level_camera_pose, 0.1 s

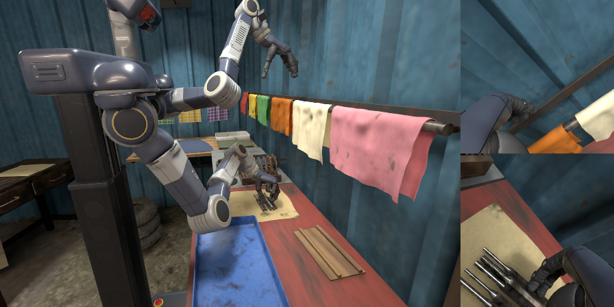R 131 444 802, 7 99 -15, 97 -4 24, 15, tips 14 31 124, 23 61 125, 6 62 125, -10 43 56, -22 42 51. L 183 -33 856, 0 100 0, -99 0 -11, 96, tips 15 12 123, 21 -106 124, 4 -106 125, -13 -107 122, -28 -104 102. Base. Camera 1290, -1 29 96, 100 5 0
R533611450507599485597496524015t500500500i500500500m500500500r500500500l500500500 L546492464500600500401500489096t500500500i500500500m500500500r500500500l500500500 B500500500

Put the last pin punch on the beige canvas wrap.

R533607450509599486597495525017t500498500r500500501
